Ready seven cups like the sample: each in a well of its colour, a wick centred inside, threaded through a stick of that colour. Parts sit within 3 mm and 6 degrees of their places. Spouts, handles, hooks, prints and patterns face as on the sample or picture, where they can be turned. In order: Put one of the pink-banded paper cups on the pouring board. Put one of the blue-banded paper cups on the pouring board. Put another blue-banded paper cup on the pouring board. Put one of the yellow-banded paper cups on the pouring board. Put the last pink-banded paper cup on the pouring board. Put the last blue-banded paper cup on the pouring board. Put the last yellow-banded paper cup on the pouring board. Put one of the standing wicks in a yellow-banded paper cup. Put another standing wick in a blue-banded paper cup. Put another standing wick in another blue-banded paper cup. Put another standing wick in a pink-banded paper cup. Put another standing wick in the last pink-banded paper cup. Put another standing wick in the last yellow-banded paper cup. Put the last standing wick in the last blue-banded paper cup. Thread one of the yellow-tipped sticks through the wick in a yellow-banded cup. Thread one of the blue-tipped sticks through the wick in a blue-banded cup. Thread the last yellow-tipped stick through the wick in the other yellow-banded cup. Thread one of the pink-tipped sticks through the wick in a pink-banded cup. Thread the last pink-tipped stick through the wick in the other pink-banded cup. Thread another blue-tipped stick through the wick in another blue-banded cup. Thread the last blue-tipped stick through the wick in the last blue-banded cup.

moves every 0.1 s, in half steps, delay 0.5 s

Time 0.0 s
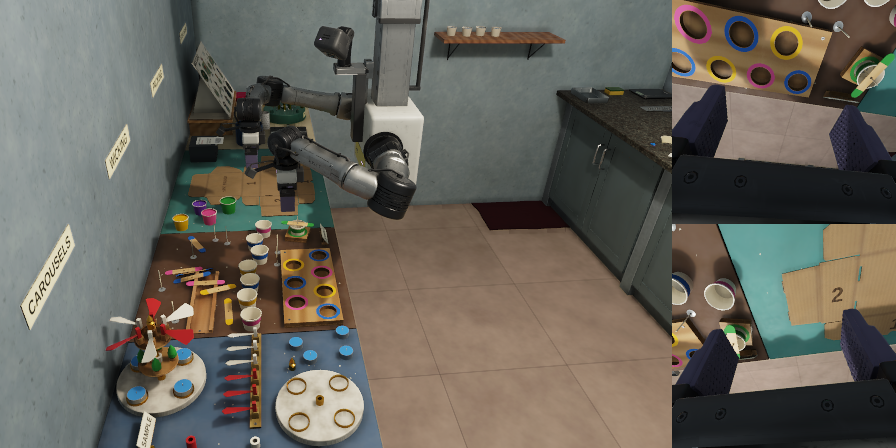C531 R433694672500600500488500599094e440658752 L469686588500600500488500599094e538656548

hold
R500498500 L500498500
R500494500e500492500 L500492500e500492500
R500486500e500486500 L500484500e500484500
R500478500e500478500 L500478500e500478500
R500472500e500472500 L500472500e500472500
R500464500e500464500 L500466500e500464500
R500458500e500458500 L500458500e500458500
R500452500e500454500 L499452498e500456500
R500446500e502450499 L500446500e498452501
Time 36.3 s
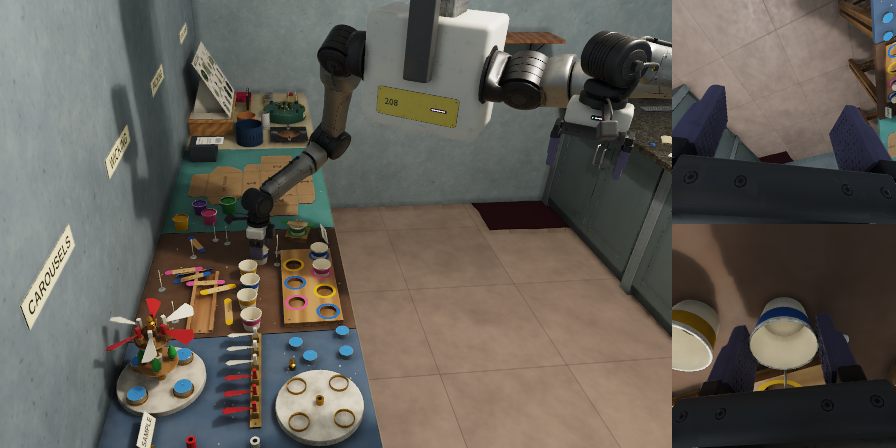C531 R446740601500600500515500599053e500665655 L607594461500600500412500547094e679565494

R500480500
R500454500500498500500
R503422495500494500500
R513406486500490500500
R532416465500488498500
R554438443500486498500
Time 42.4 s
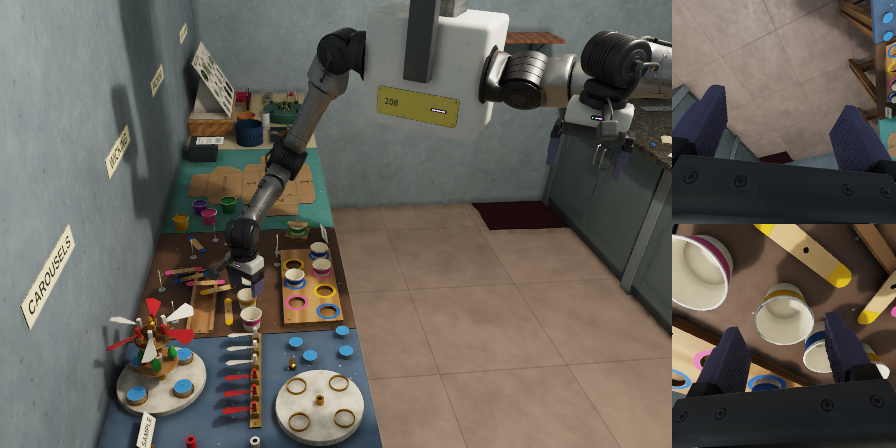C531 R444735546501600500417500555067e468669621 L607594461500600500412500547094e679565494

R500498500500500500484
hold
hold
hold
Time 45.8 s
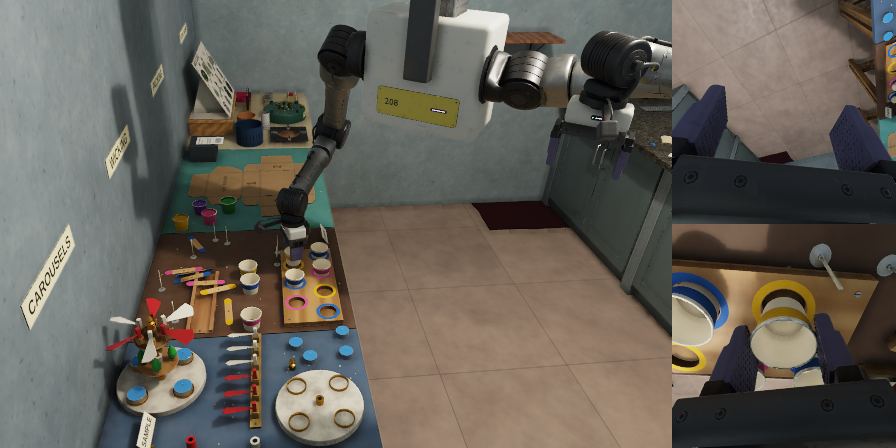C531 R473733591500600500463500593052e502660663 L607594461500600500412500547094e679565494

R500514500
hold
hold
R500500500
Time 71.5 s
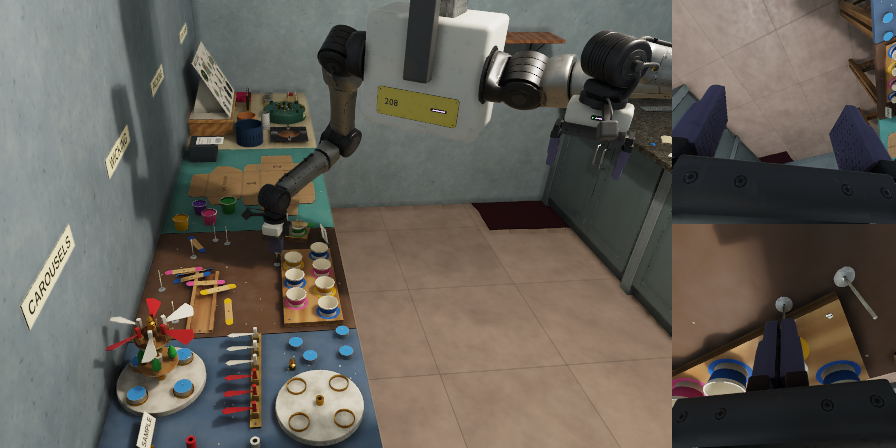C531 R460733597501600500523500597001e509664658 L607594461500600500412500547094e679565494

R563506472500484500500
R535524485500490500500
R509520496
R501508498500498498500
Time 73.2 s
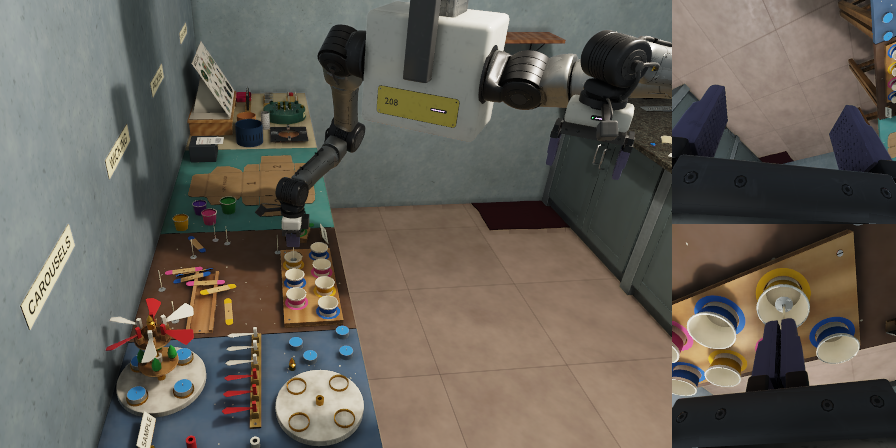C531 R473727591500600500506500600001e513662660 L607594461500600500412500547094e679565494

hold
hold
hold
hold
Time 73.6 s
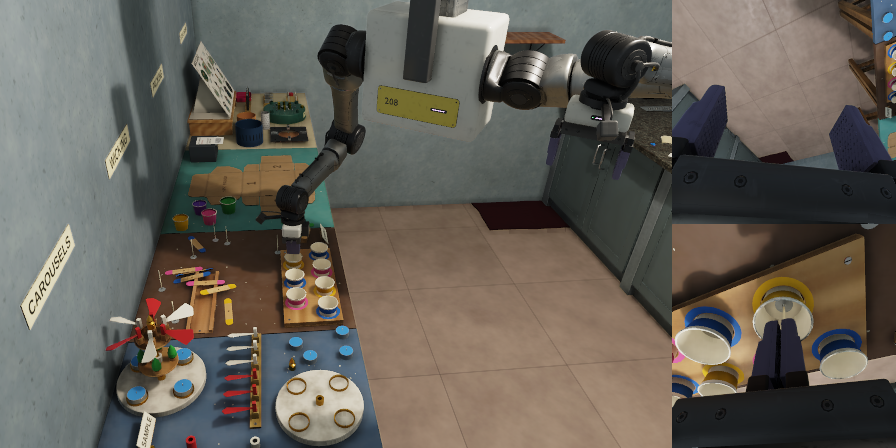C531 R473731591500600500506500600001e513663659 L607594461500600500412500547094e679565494

hold
hold
hold
R500486500
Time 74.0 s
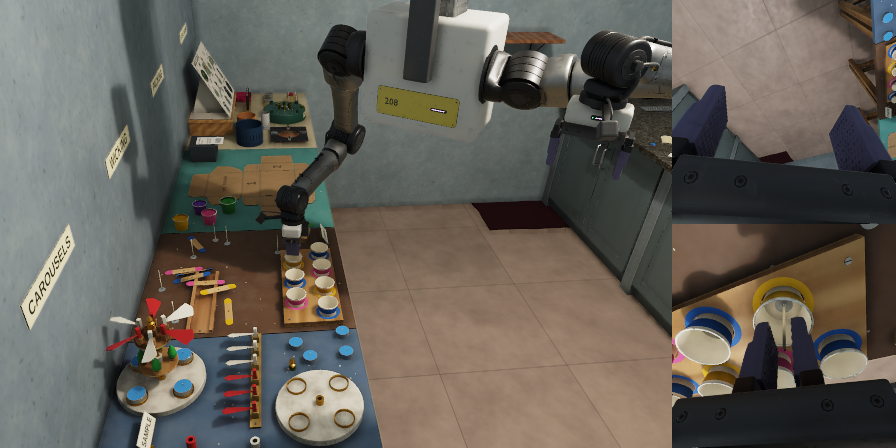C531 R473731591500600500506500600019e513663659 L607594461500600500412500547094e679565494

R499470502
R485458522500494500500
R472456544500486500500
R457470567500484502500
R451488576500488500500e461452559
R451504576500488500500
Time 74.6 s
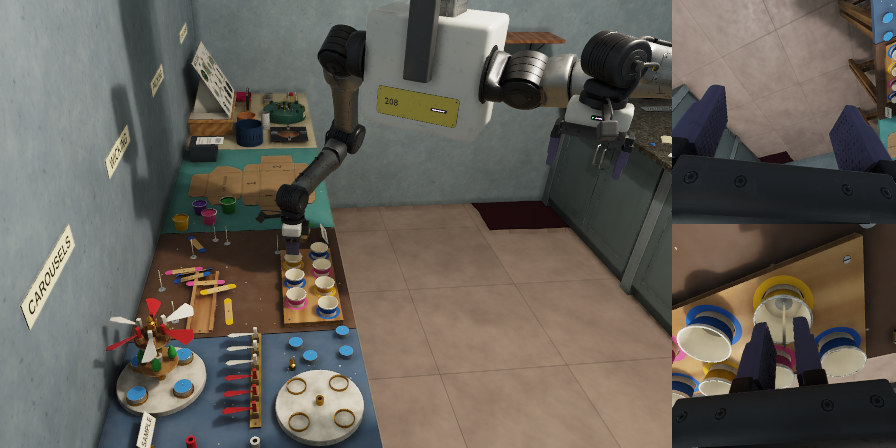C531 R473728591500600500506500600019e513662660 L607594461500600500412500547094e679565494

R454512570500488500500
R469524549500490500500
R487528522500492500500
R497520505
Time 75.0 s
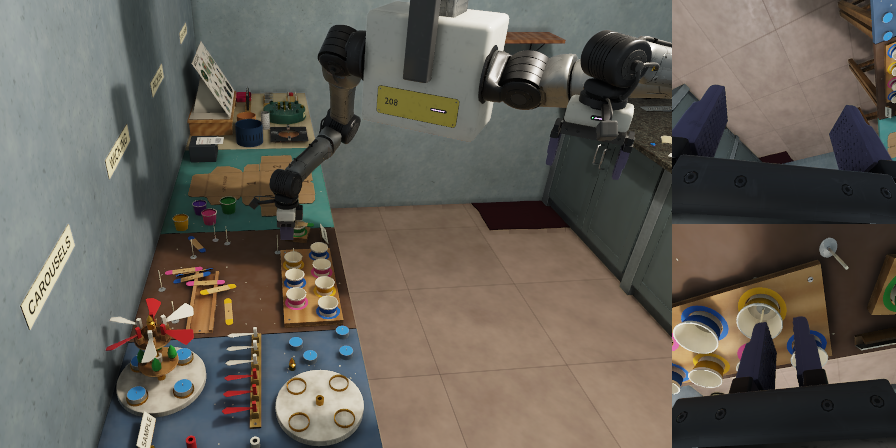C531 R466722603500600500497500600019e507654671 L607594461500600500412500547094e679565494

hold
hold
hold
R500514500
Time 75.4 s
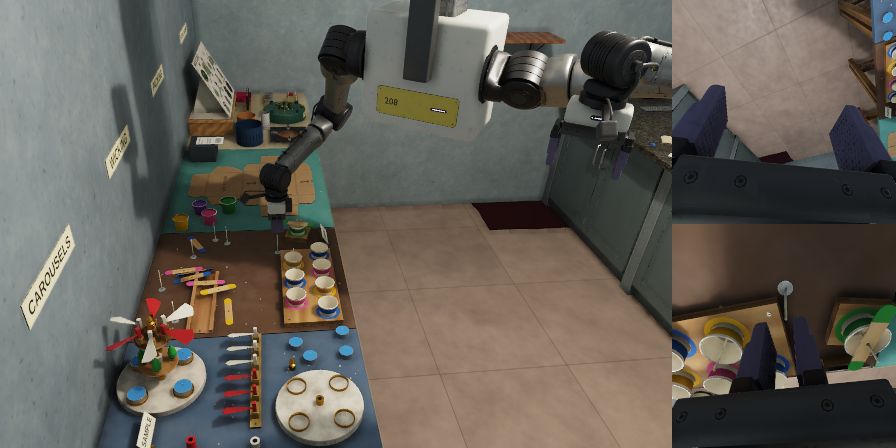C531 R459726614500600500489500599019e502649676 L607594461500600500412500547094e679565494

R500528500
R501534498
R501530498
R500518500
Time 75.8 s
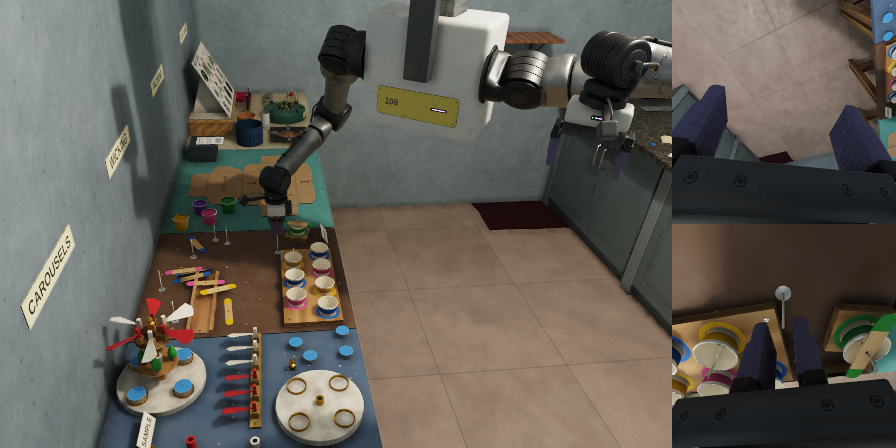C531 R459727614500600500488500599019e502649676 L607594461500600500412500547094e679565494

hold
hold
R500500500498500500481
hold
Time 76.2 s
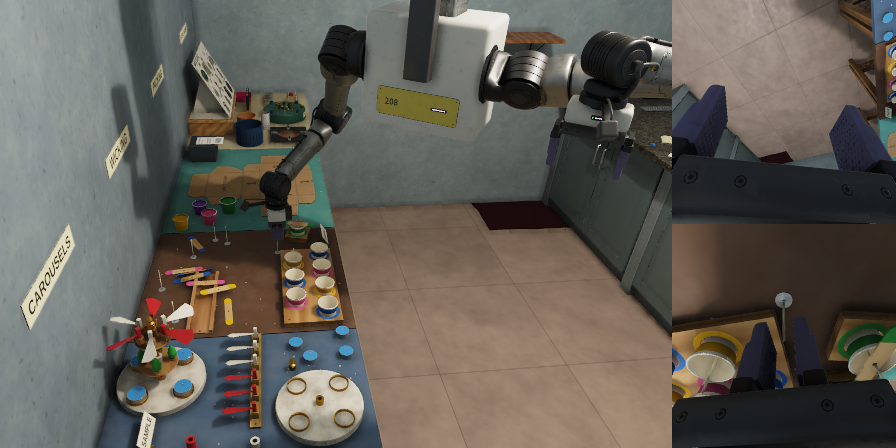C531 R459734614500600500488500599019e502652673 L607594461500600500412500547094e679565494

hold
hold
hold
hold
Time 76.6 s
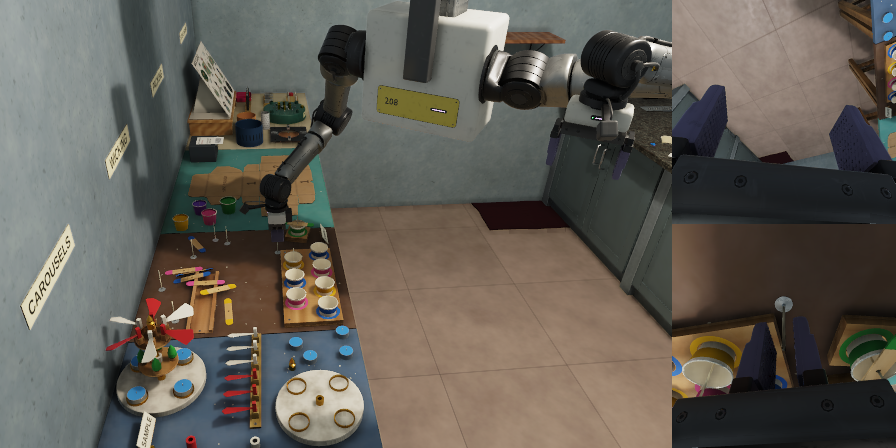C531 R459734614500600500488500599019e502652673 L607594461500600500412500547094e679565494

hold
hold
hold
hold
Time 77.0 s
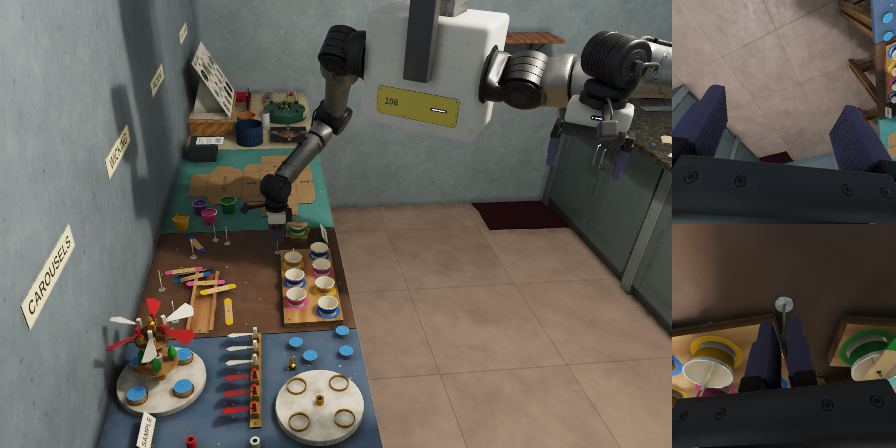C531 R459734614500600499488500599002e502652673 L607594461500600500412500547094e679565494

R500482500
R502462500
R512438497
R527424493
R556432486
R577450478
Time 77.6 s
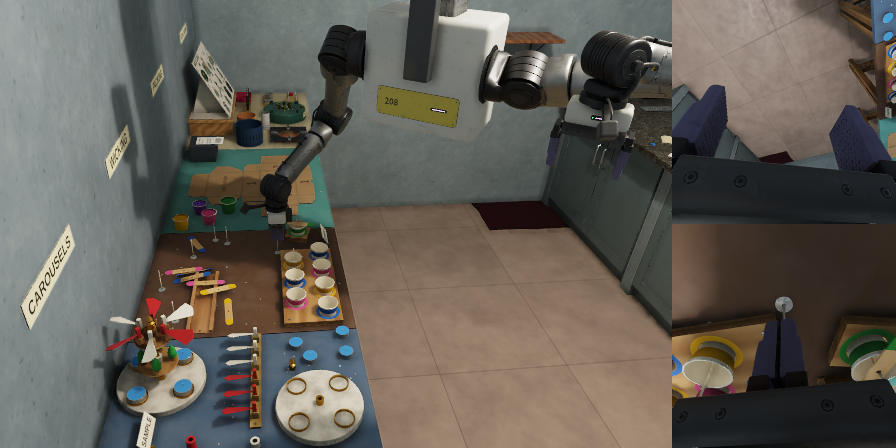C531 R459734614500600500488500599001e502651674 L607594461500600500412500547094e679565494

R594474474
R598490473
R599506475
R591514475e558504485
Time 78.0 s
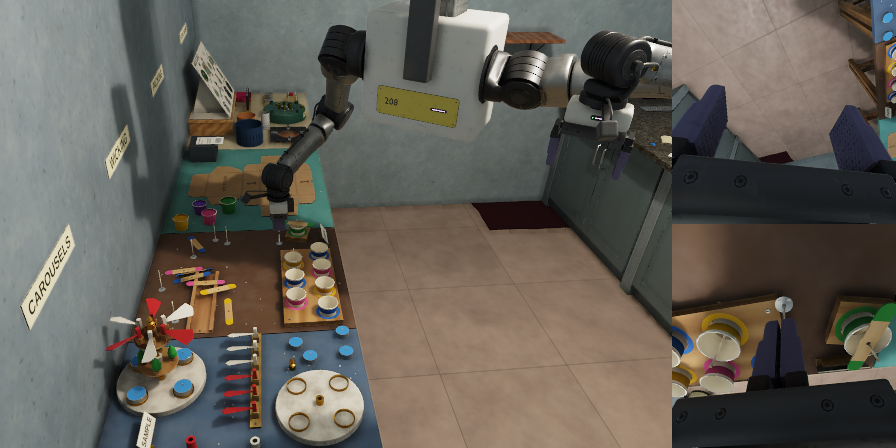C531 R463721613500600499488501599001e506647678 L607594461500600500412500547094e679565494

R562522482
R531526492
R508520498
hold
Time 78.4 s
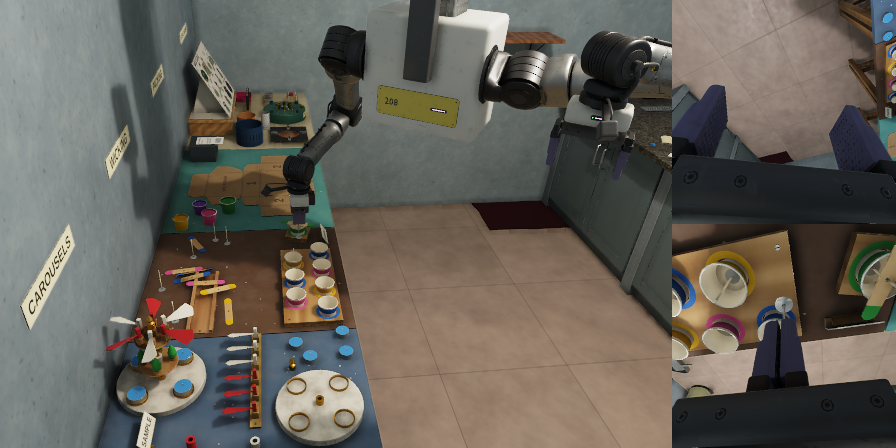C531 R482716608500600500488500599001e520646677 L607594461500600500412500547094e679565494

hold
R500500500
R500502500
R500514500
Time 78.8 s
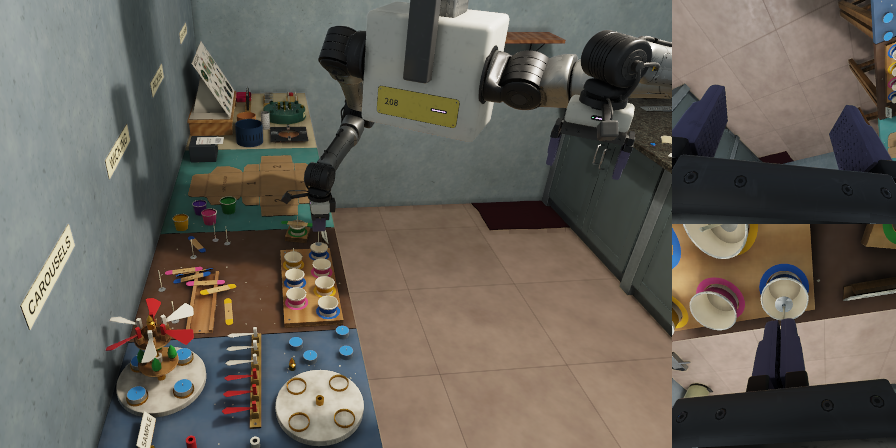C531 R493720605500600500488500599001e525648675 L607594461500600500412500547094e679565494

R498528500502500500500
R500540502
R500542500
R500534500
R500522500500500500518
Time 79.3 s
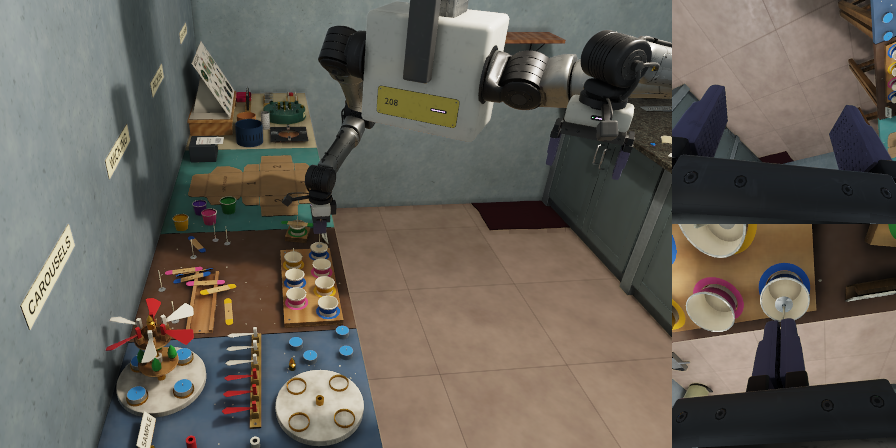C531 R493721604500600499488500599001e525648675 L607594461500600500412500547094e679565494

R500510500
hold
hold
hold
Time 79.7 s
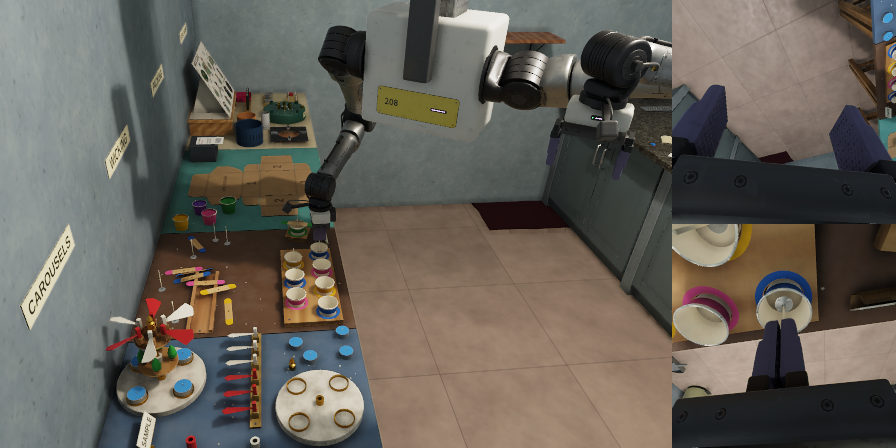C531 R493729605500600500488500599001e525651672 L607594461500600500412500547094e679565494

hold
hold
hold
R500482500
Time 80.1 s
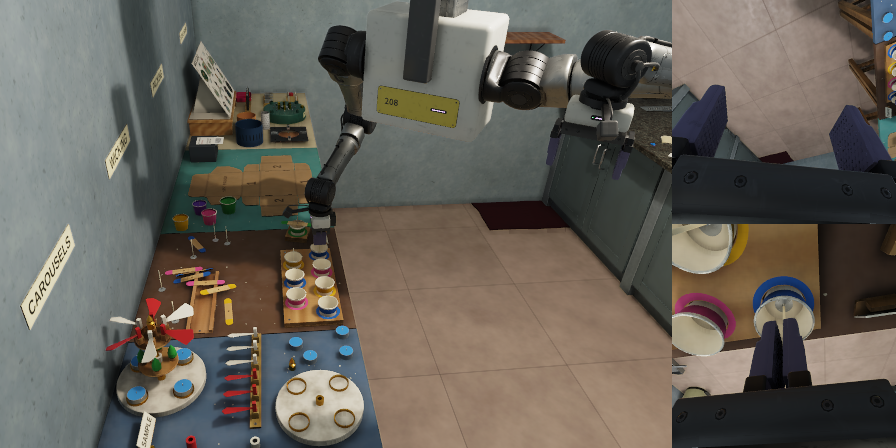C531 R493731605500600500488500599013e525651672 L607594461500600500412500547094e679565494

R492464502
R461456510
R428462518
R406476526
R398488528e422492518
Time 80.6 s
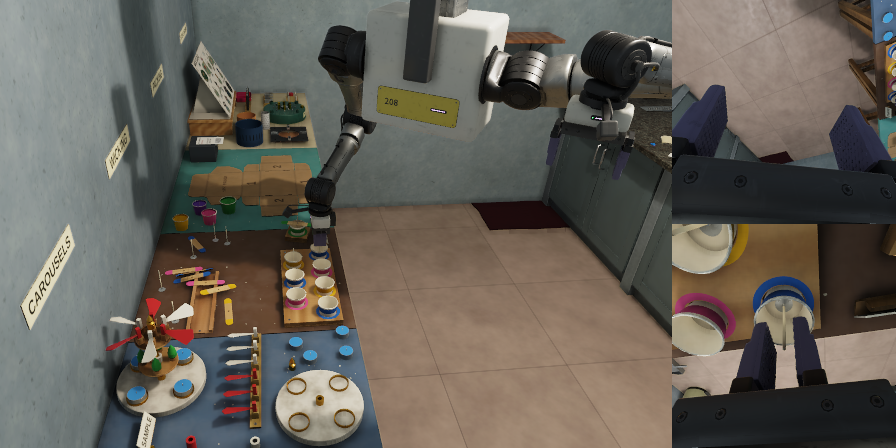C531 R493730605500600500488500599019e525651672 L607594461500600500412500547094e679565494

R393496527
R391498528
R393500527
R396500529
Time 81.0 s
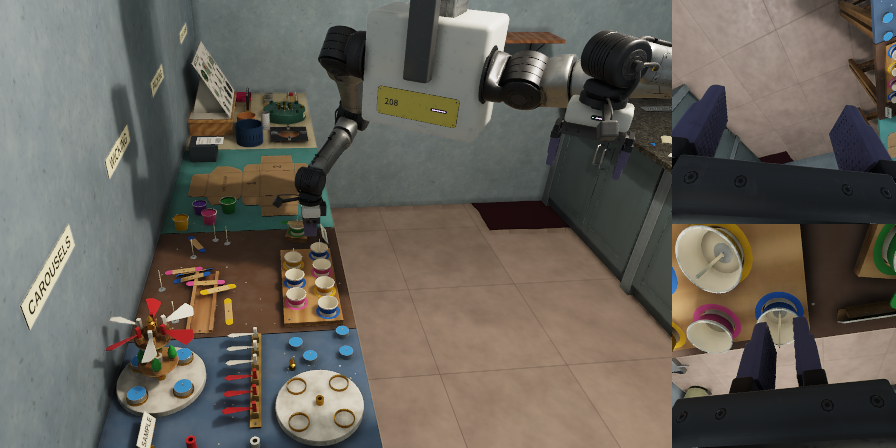C531 R481723608500600500488500599019e516649676 L607594461500600500412500547094e679565494

R393500527
R394500529
R394500529
R394502529
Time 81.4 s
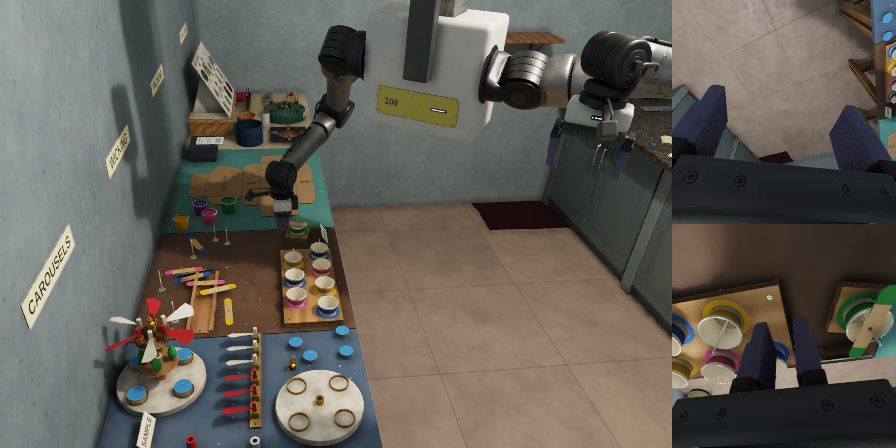C531 R458722614500600500488500599019e500647678 L607594461500600500412500547094e679565494

R397506526
R405512524
R433522519
R464528511
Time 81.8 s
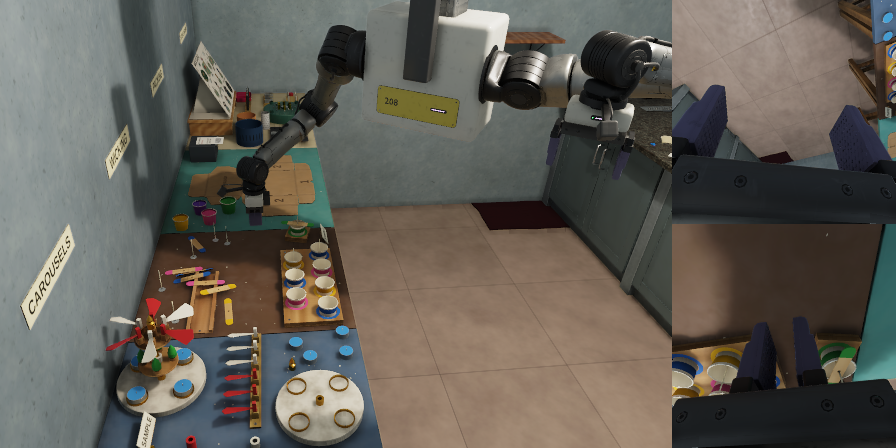C531 R436722620500600500488500599019e486646677 L607594461500600500412500547094e679565494

R490522502
R498508500
hold
hold
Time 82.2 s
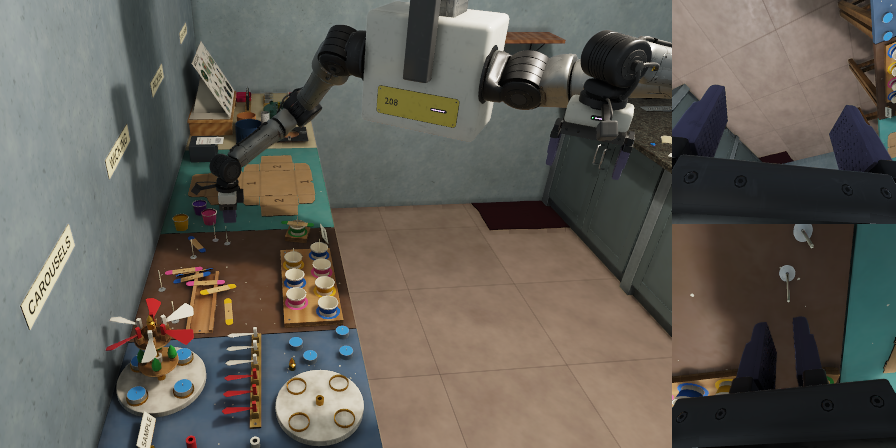C531 R417725625500600500488500599019e475645672 L607594461500600500412500547094e679565494

R502514500
R502528500
R502534500
R502530500
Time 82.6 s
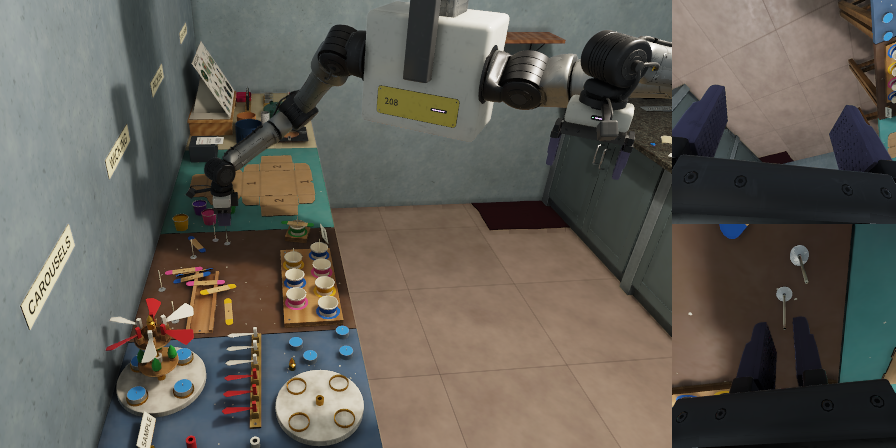C531 R415727625500600500488500599019e474646671 L607594461500600500412500547094e679565494

R500518500498500500500
hold
hold
R500500500500500500481
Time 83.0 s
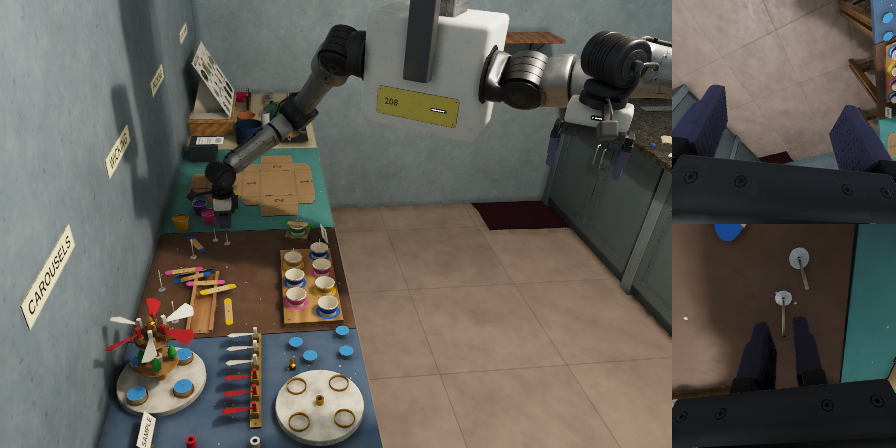C531 R416732625500600500488500599019e474648669 L607594461500600500412500547094e679565494

hold
hold
hold
hold
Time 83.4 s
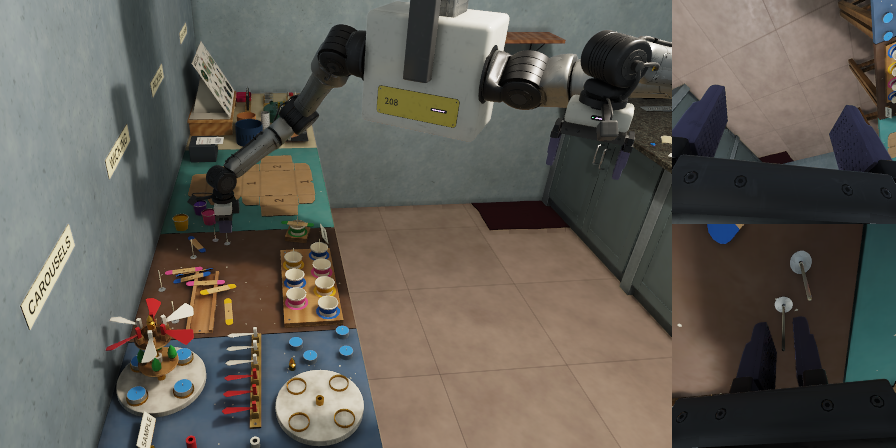C531 R416734625500600500488500599019e474649668 L607594461500600500412500547094e679565494

hold
hold
hold
R500482498
R501460498
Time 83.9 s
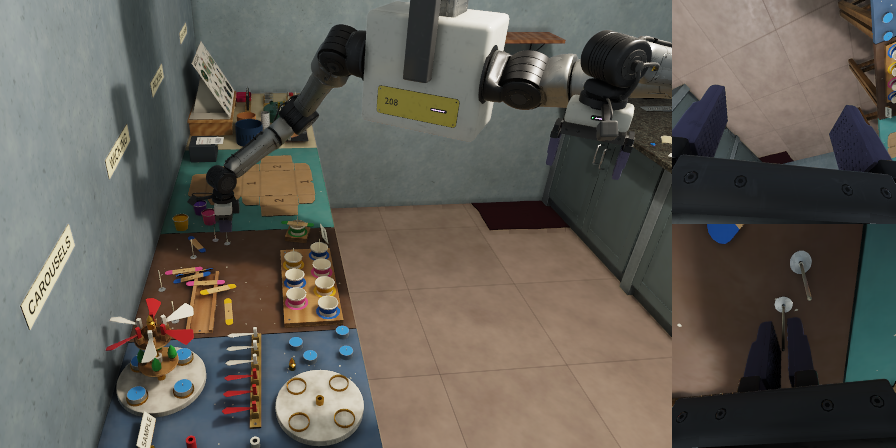C531 R416734625500600500488500599002e474649668 L607594461500600500412500547094e679565494

R512436489
R527426477
R548434455
R563452441
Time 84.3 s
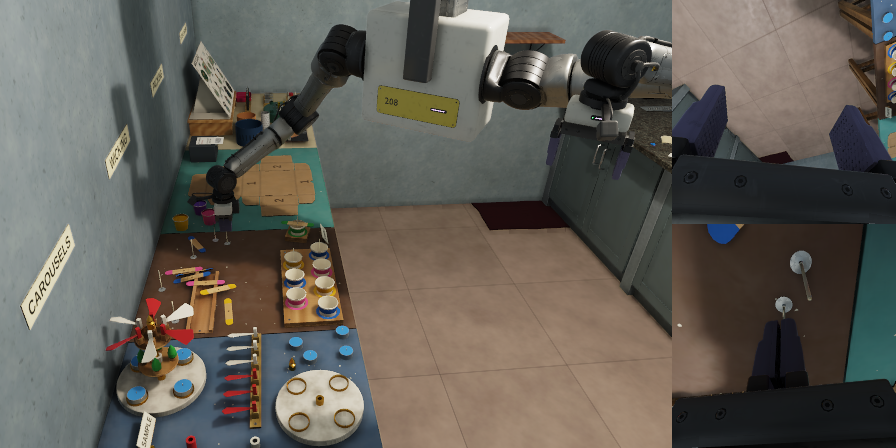C531 R416734625500600500488500599001e474649668 L607594461500600500412500547094e679565494

R575474429
R579490428
R578498426
R578500425e518532473
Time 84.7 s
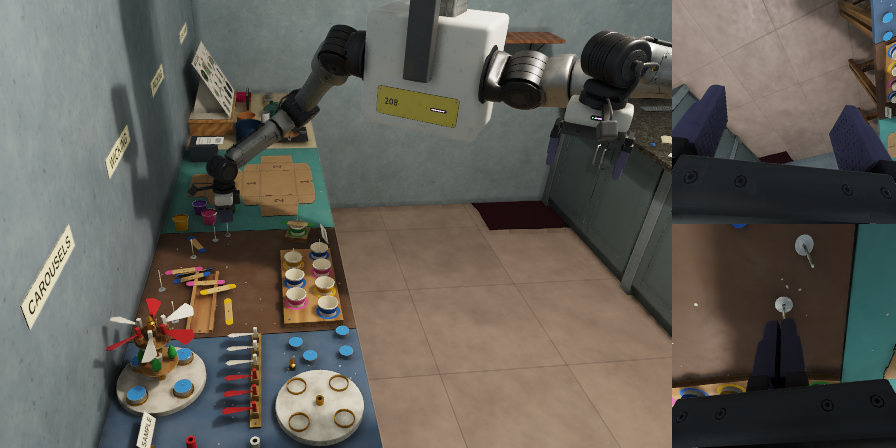C531 R419721622500600500488500599001e476645674 L607594461500600500412500547094e679565494

R578500426
R576500427
R578502426
R578502426
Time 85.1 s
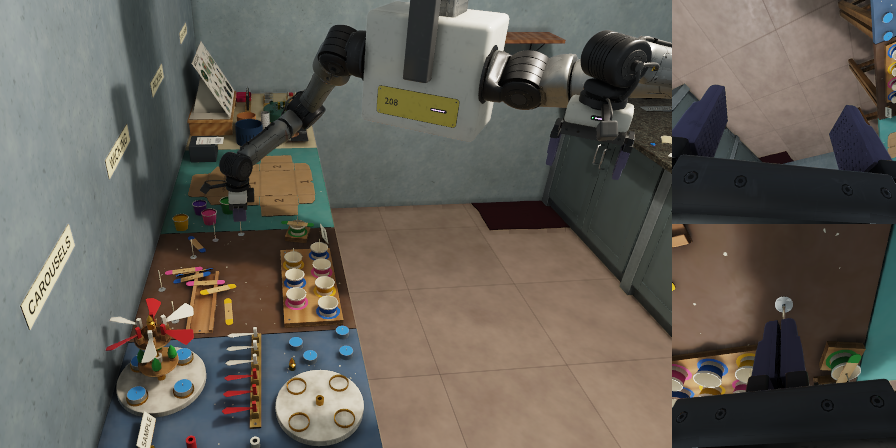C531 R435716608500600500488500599001e481650671 L607594461500600500412500547094e679565494

R578500426
R577502429
R574506427
R570512433
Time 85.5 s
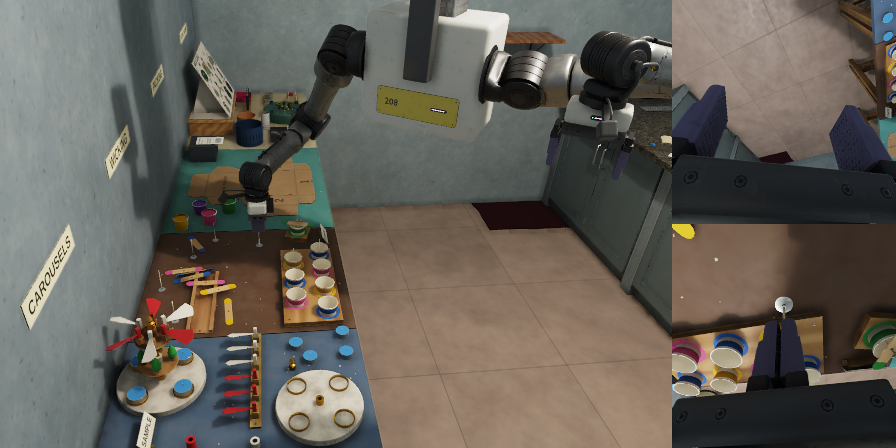C531 R451716592500600500488500599001e486657664 L607594461500600500412500547094e679565494

R548522455
R525528477
R509520494
hold
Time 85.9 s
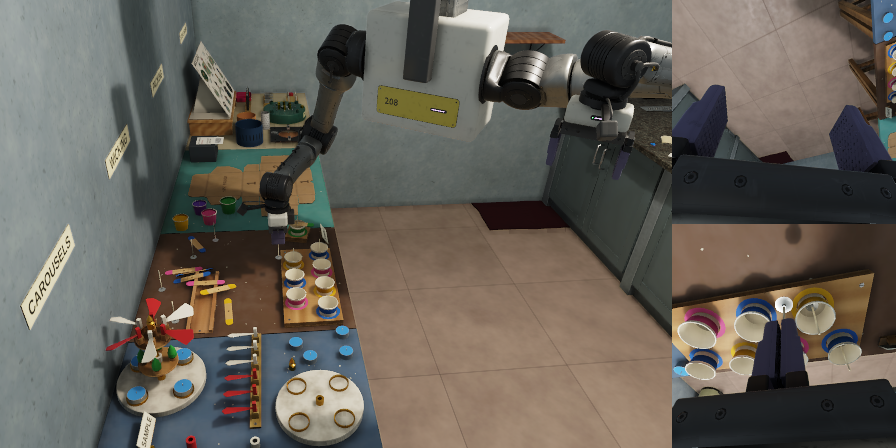C531 R467716577500600500488500599001e493666653 L607594461500600500412500547094e679565494

hold
hold
hold
hold
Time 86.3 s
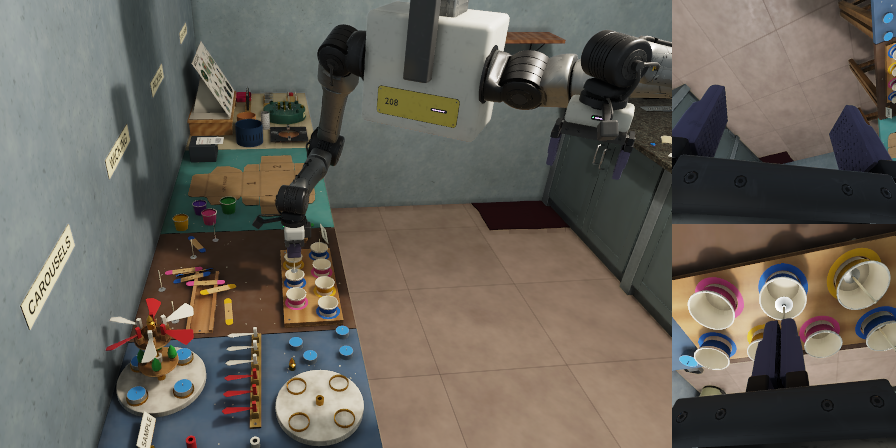C531 R476721569500600500488500599001e497669647 L607594461500600500412500547094e679565494

R498516500
R499530502
R500540500
R500542500
R500534500
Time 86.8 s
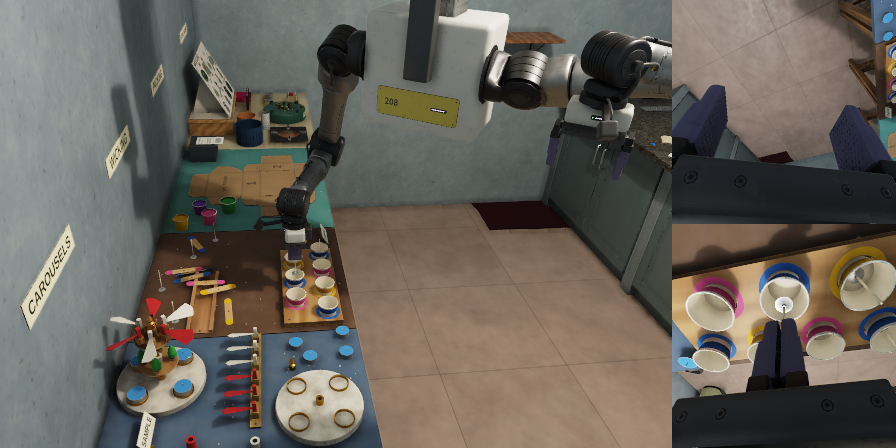C531 R476721568500600500488500599001e497669647 L607594461500600500412500547094e679565494

R500522500500500500518
R500510500
R500504498
hold
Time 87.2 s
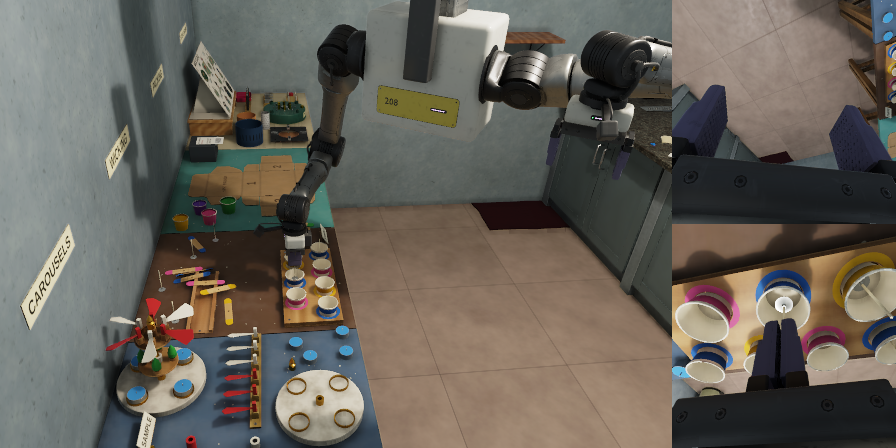C531 R476728569500600500488500599001e498669646 L607594461500600500412500547094e679565494

hold
hold
hold
hold
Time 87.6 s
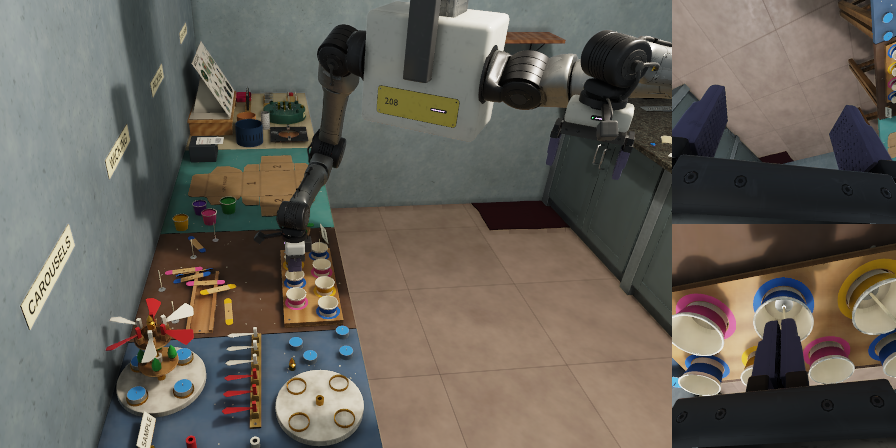C531 R476731569500600500488500599001e498670646 L607594461500600500412500547094e679565494

hold
hold
R500482500e491498506
R496464499
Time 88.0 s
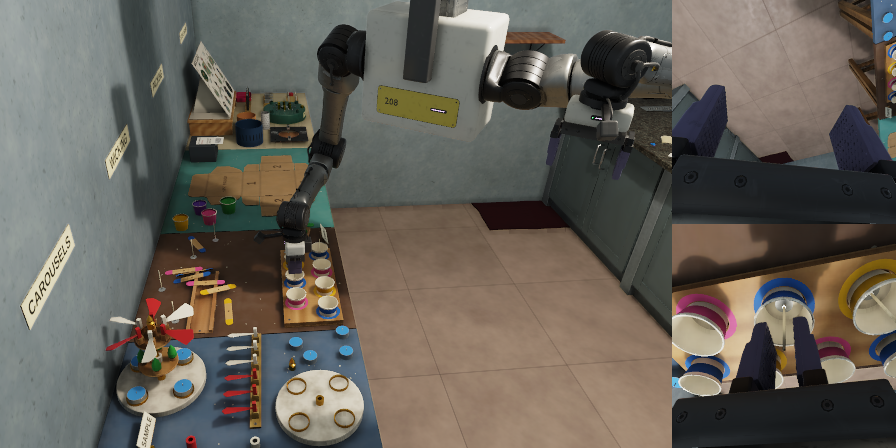C531 R476731569500600500488500599019e498670646 L607594461500600500412500547094e679565494

R467458486
R436462469
R413474456
R406486454
R406496454
R403498452
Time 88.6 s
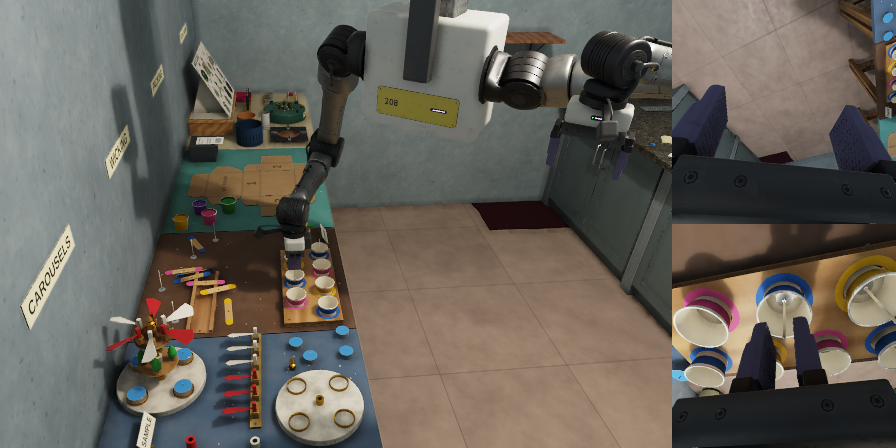C531 R474726568500600500488500599019e495670646 L607594461500600500412500547094e679565494

R405500452
R403500452
R405500452
R403498452
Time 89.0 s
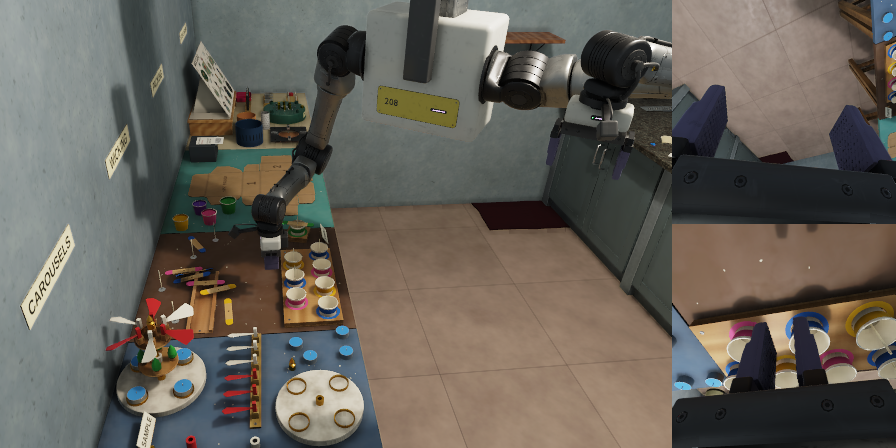C531 R452722557500600500488500599019e483671635 L607594461500600500412500547094e679565494

R406498454
R405500452
R405500452
R406500454
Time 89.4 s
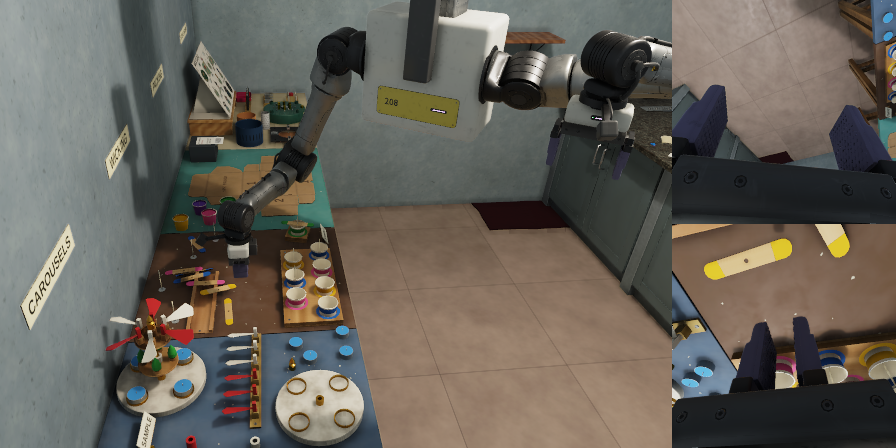C531 R435722548500600500488500599019e471671621 L607594461500600500412500547094e679565494

R406506454
R413512458
R441520470
R471528485
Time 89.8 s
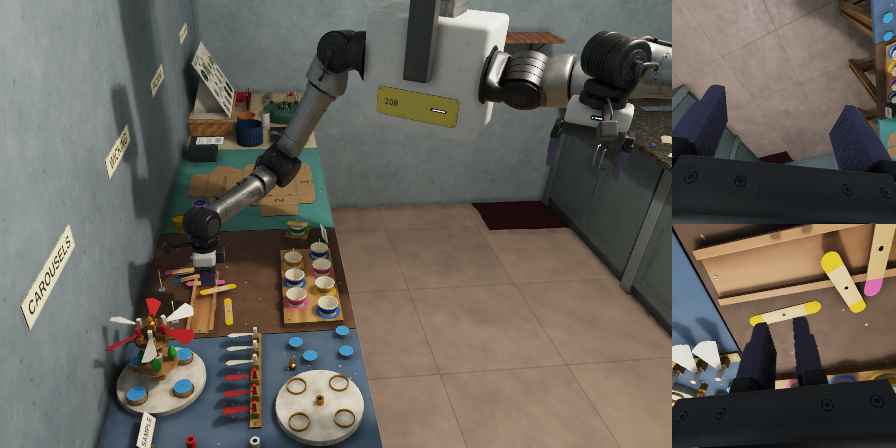C531 R415722538501600500488500599019e460666606 L607594461500600500412500547094e679565494

R493524496
hold
hold
hold
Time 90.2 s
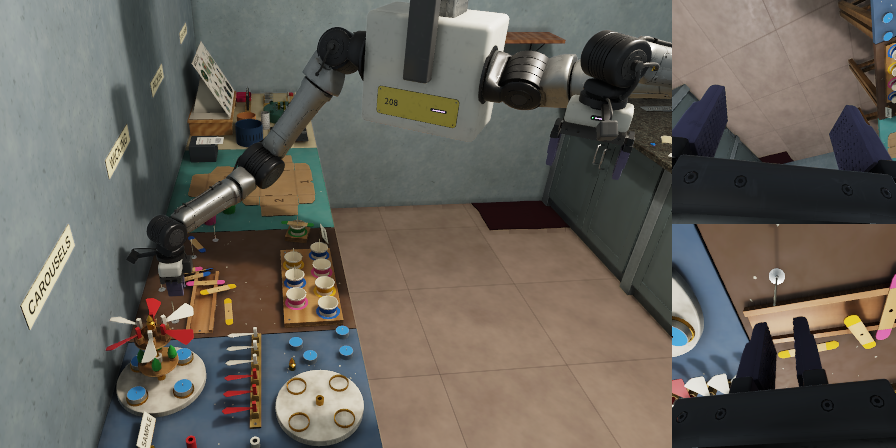C531 R397724530501600500489500599019e451658589 L606594461500600500412500547094e679565494

hold
hold
R500514500
R502528501
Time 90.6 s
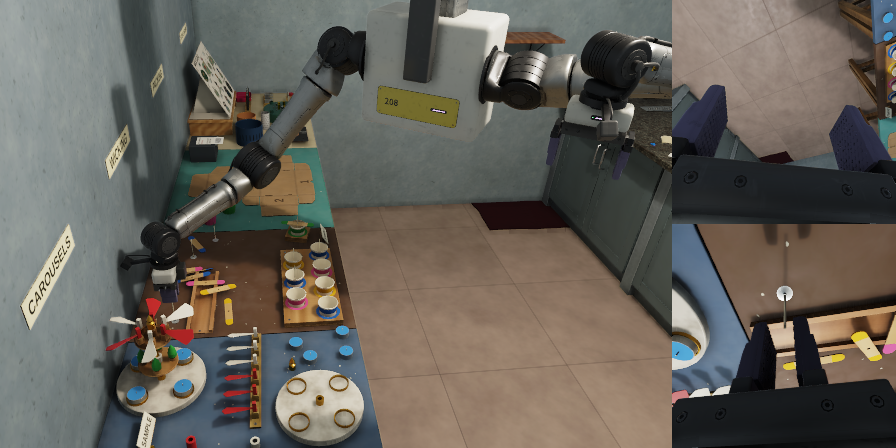C531 R396727529500600500488500599019e450656586 L607594461500600500412500547094e679565494

R502534501
R500528500
R500516498
hold
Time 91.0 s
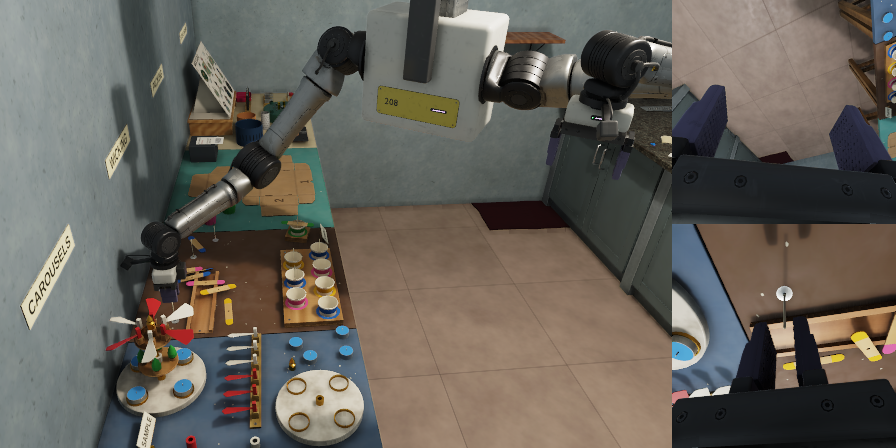C531 R396728530500600500488500599019e450656585 L607594461500600500412500547094e679565494

hold
R500500500500500500481
hold
hold
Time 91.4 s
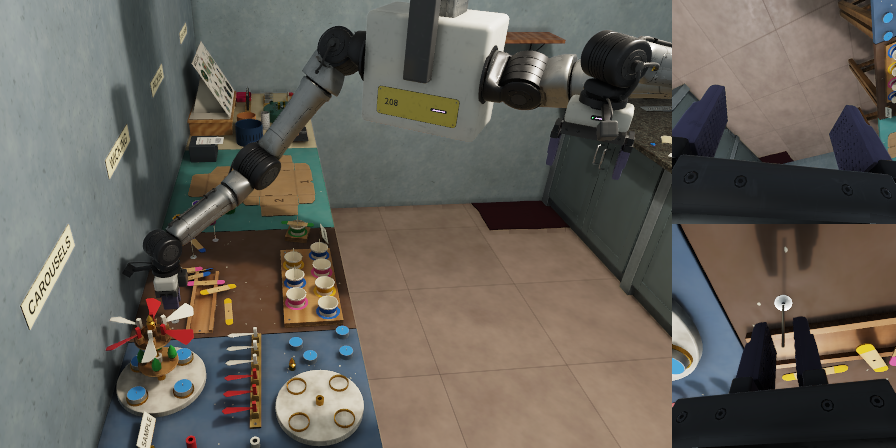C531 R397734530500600500488500599019e450655582 L607594461500600500412500547094e679565494

hold
hold
hold
hold
hold
